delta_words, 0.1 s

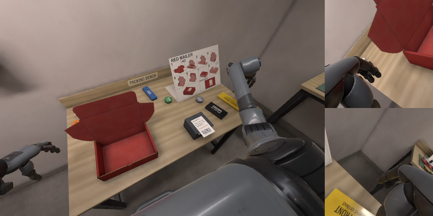R 489 511 606, 0 100 -1, 81 1 58, 95, tips 16 -9 123, 29 103 125, 6 103 124, -18 102 121. L -448 501 142, -1 100 0, -3 0 -100, 82, tips 16 2 123, 28 -95 125, 6 -96 125, -17 -96 121. Base. Head -24 50. Camera 653, 0 77 64, 100 0 0

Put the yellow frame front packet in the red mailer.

R left 1 down 8 away 1 close 1t500501500i500499500m500500500r500499500 Lt501500500i500500500m500500500r500500500 E501500
